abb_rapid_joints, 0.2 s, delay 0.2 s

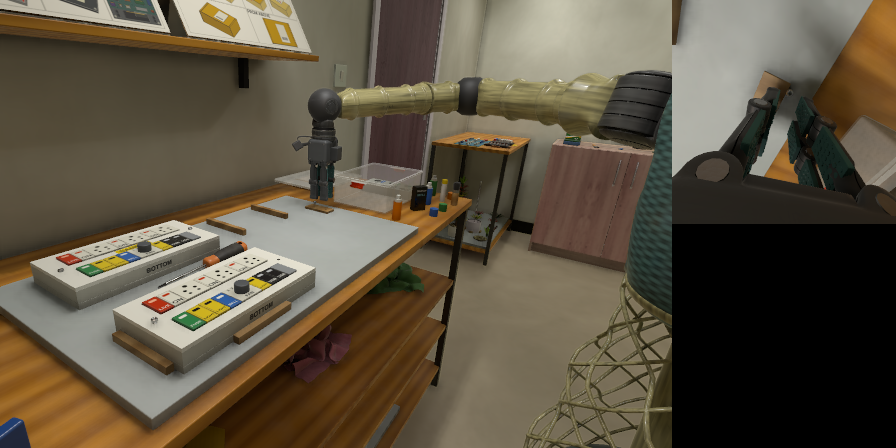R joints 104 89 71 103 89 86 51, 590 -663 842, -1 -1 -100, -61 -79 1, 22. Torso joints 566. Base. Camera 841 389 1138, -26 -91 -34, -97 25 5
MoveAbsJ [104.1,88.6,71.3,102.6,89.0,86.0,51.5], vmax, fine, tool0;
g_MoveTo 22.0;
Set_torso [565.6];
Set_base [0.0,0.0,0.0];

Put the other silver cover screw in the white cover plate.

MoveAbsJ [103.4,88.5,70.3,102.3,88.8,84.3,51.3], vmax, fine, tool0;
